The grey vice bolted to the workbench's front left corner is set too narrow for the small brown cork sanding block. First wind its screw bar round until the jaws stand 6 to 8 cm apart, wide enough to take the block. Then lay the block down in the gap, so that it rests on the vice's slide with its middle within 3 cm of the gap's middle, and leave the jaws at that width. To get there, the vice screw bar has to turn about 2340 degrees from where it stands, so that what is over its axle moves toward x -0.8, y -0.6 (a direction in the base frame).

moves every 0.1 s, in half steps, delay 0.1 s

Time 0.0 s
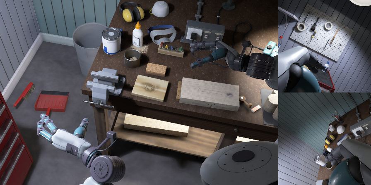C551 R559722482405531505513525596119t521486652i530630654m506630655e703760468 L441732408475537589595529515119t521513652i530370654m506370654e436793286

hold
Lt509496502i500496498m500499500
Lt546468501i502482492m500489498
Lt571431484i504471484m500472494
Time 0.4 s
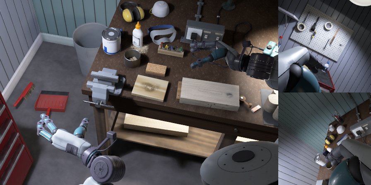C551 R559722482405531505513525596119t521486652i530630654m506630655e703760468 L441732408475537589595529515119t523513652i530370653m506370655e436793286

Lt562400459i506465476m500458485
Lt513394442i506469473m501456475
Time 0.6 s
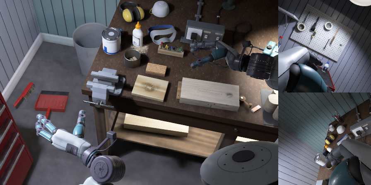C551 R559722482405531505513525596119t521486652i530630654m506630655e703760468 L441733408475537589595529515109t568484653i532353646m506357653e436793286

Lt479423454i504480481m501470479
Lt477464478i501493493m500489490
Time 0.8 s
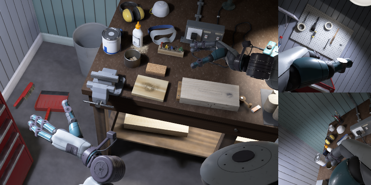C551 R559722482405531505513525596119t521486652i530630654m506630655e703760468 L441732408475537589595529515052t596397607i536330628m506319635e436793286

Lt488490496i499501501m500502501
Lt496510509i491529522m499535522
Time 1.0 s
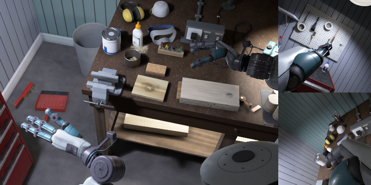C551 R559722482405531505513525596119t521486652i530630654m506630655e703760468 L441732408475537589595529515036t580377594i537328626m506312629e436793286

Lt490527515i488570532m499590519
Lt476543513i492596523m501619476
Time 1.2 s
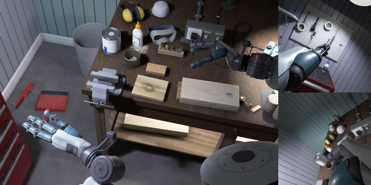C551 R559722482405531505513525596119t521486652i530630654m506630655e703760468 L441733408475537589595529515022t578382601i531345640m506335645e436793286

Lt457550499i497574507m503588447
Lt452549498i501544496m502539452
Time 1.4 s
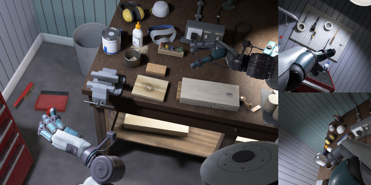C551 R559722482405531505513525596119t521486652i530630654m506630655e703760468 L441733408475537589595529515000t581393605i525394659m506407647e436793286

Lt453549495m501508480
Lt457549489i500510498m501503492
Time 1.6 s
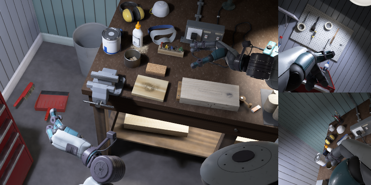C551 R559722482405531505513525596119t521486652i530630654m506630655e703760468 L441733408475537589595529515000t573396612i524428657m508444601e436793286

Lt461547489i500508498m500501493
L500512508t462547489i500508498m500500495
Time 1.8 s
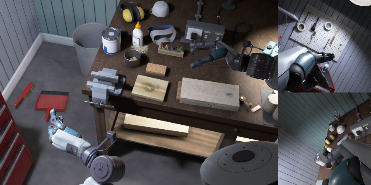C551 R559722482405531505513525596119t521486652i530630654m506630655e703760468 L441733408475537589595529515000t573396613i524428657m508445598e436793286

L503532520502502498500t461549487i499508498
L506556536504502498500t462548489i498507498
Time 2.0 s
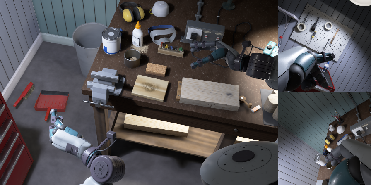C551 R559722482405531505513525596119t521486652i530630654m506630655e703760468 L441733409475537589595529515000t574396612i524428657m508446594e436793286

L508576548506504496500t463548488e518554509
L511588556508504496500t462549487i497507498e523560511
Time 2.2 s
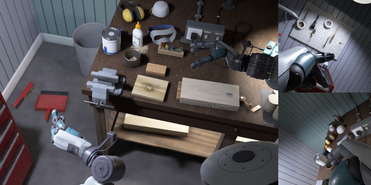C551 R559722482405531505513525596119t521486652i530630654m506630655e703760468 L442740413476536590595527514000t574396612i524427657m508446593e438800288

L509590556508504496500t461551489e525562511
L511590556508504496500t459551495i496506498e527566515
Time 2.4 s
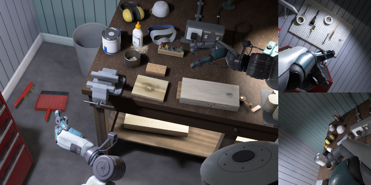C551 R559722482405531505513525596119t521486652i530630654m506630655e703760468 L443747418478535591596526514000t580393605i524429657m508446593e440803288

L511590556508504496500t458552496i496505498e531564514
L511590558508504496500t458553496i497504499e533564514
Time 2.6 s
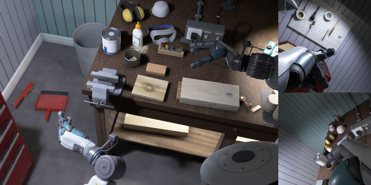C551 R559722482405531505513525596119t521486652i530630654m506630655e703760468 L444756424479533592596524513000t581393604i524429657m508446593e442810290

L511590558508506496500t456555493e535562514
L511592558508506494500t456555493e537562514
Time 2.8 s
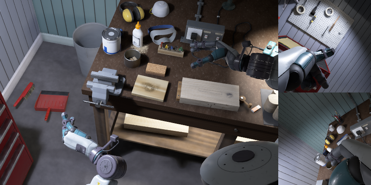C551 R559722482405531505513525596119t521486652i530630654m506630655e703760468 L445768431482530594597522512000t581393604i524428657m508446593e447819292

L509590558510506494500t457554494i498504499e537560514
L509588558510504494500t457554494e539556516
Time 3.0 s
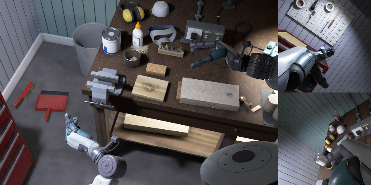C551 R559722482405531505513525596119t521486652i530630654m506630655e703760468 L446775436484528595597520510000t581393604i524429657m508446593e449823293

L511590558510506494500t457554494e541556518
L511586558510506494500t455556493e543554518
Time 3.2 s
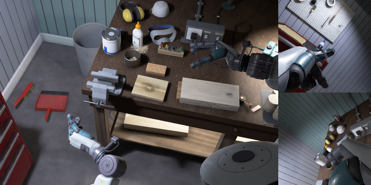C551 R559722482405531505513525596119t521486652i530630654m506630655e703760468 L447786443487525596598517509000t581393604i524428657m508446593e455831296

L511590558512506493500t454556493i499504499e543554520
L511588560512506493500t455555494e545552522
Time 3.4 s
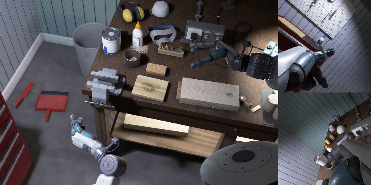C551 R559722482405531505513525596119t521486652i530630654m506630655e703760468 L448795449490522597599514507000t581393604i524428657m508446593e459837298

L511588562514508491500t456555494e547552524
L511586562513508489500t455555493e551550525
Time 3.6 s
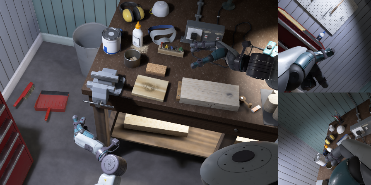C551 R559722482405531505513525596119t521486652i530630654m506630655e703760468 L449801454492519598599513506000t581393604i524428657m508446593e462839299

L511586564515510489500t453557492e553550527
L509574560517510489500t455556493i500504499e556548529
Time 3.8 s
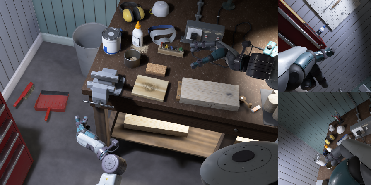C551 R559722482405531505513525596119t521486652i530630654m506630655e703760468 L450810461496514599600509503000t581393604i524427657m508446593e467844302

L509562552517510489500t454555493e570558531
L506542538516508491500t455555493e574556528
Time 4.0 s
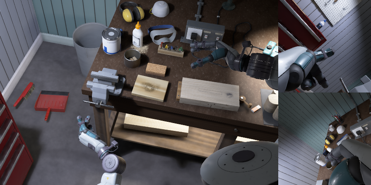C551 R559722482405531505513525596119t521486652i530630654m506630655e703760468 L452818467500509600600505500000t581393604i524428657m508446593e472849305

L505526524512506493500t454555493i500504499e561542521
L501508510506502496500t454555493i500505499e537522512
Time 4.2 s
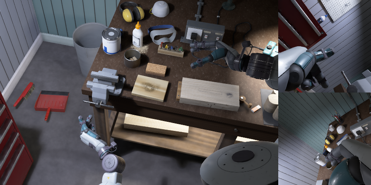C551 R559722482405531505513525596119t521486652i530630654m506630655e703760468 L453824472504502600600502496000t581393604i524429657m508446593e482857309

Lt452557492e516510505
Lt454555493i500504499
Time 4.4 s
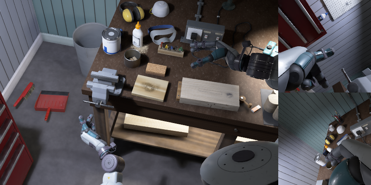C551 R559722482405531505513525596119t521486652i530630654m506630655e703760468 L453824473505500600600500495000t581393604i524429657m508446593e484858309

Lt453555493i500503499
Lt453556492
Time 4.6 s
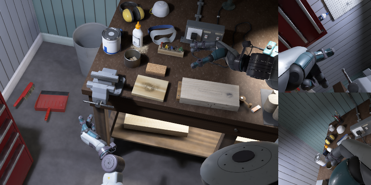C551 R559722482405531505513525596119t521486652i530630654m506630655e703760468 L453824473505500600600500495000t581393604i524429657m508446593e484858309

Lt453555493
Lt451557492i500502499
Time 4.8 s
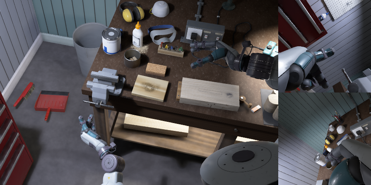C551 R559722482405531505513525596119t521486652i530630654m506630655e703760468 L453824473505500600600500495000t581393604i524430656m508446593e484858310

L500498500t451557492
Lt453555493i501502499
Lt453556492
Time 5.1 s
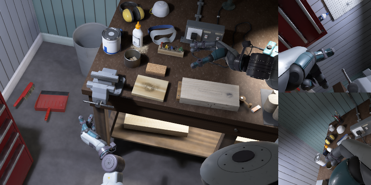C551 R559722482405531505513525596119t521486652i530630654m506630655e703760468 L453824473505500600600500495000t581393604i524431656m508446593e484858310

Lt453555493
Lt451557492
L498500506t451557492
L497504522t452555493
